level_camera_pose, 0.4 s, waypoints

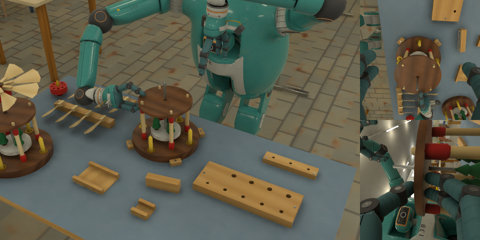R -129 777 1194, 94 -17 -29, 15 98 -10, 9, tips 0 -13 144, 12 14 146, -12 13 145. L 97 577 1086, -4 100 2, -49 0 -87, 115, tips 0 67 146, 12 -66 147, -12 -65 147. Base. Camera 1709, 0 59 81, 100 0 0
R468694549594483471515598490009t500500500i500500500m500500500 L524644521496600502451500413115t500500500i500500500m500500500 B500500500

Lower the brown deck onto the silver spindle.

R468694549594482471516598490017t500496500i500504501m500505501 L524644521497600502451500413115
